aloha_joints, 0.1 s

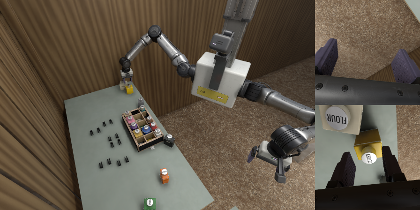R joints 40 126 -79 105 113 -55 -80, 149 -700 121, 0 0 -100, -81 59 0, 48. L joints 116 52 -97 92 106 -103 41, 529 330 334, 0 0 -100, 0 -100 0, 94. Torso joints 241. Camera 1013 119 961, -61 -37 -70, -52 86 0
[2.018, 0.912, -1.688, 1.603, 1.854, -1.798, 0.707, 1.00, 0.704, 2.203, -1.379, 1.826, 1.966, -0.957, -1.393, 0.51, 0.241]

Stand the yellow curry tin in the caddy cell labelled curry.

[2.018, 0.912, -1.688, 1.602, 1.854, -1.798, 0.707, 1.00, 0.700, 2.194, -1.379, 1.835, 1.955, -0.947, -1.382, 0.51, 0.241]
